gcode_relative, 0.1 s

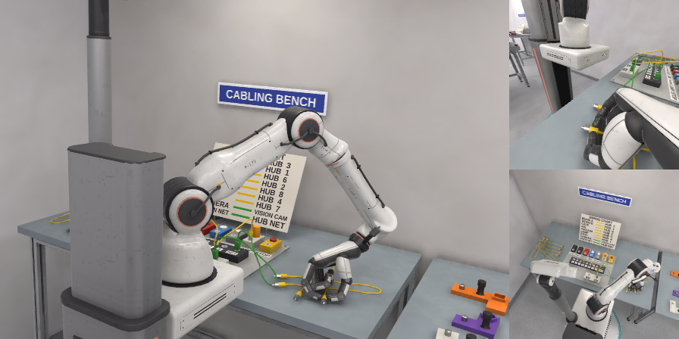R 368 -264 -1, -49 -15 -86, -31 95 0, 0, tips 25 51 153, 26 80 156, 9 63 91, -14 59 82, -31 59 74. Base. Camera -860 -716 671, 85 48 -22, 51 -86 6

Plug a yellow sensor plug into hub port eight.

G91 G1 X0.4 Y2.5 Z8.9 A-1.0 B0.8 C0.0 S0.1
M100 (thumb) -0.6 -3.9 2.8
M100 (index) -0.9 3.6 2.8
M100 (middle) 0.0 0.4 -1.3
M100 (ring) -0.4 0.0 -0.9
M100 (little) -0.1 0.6 -0.9
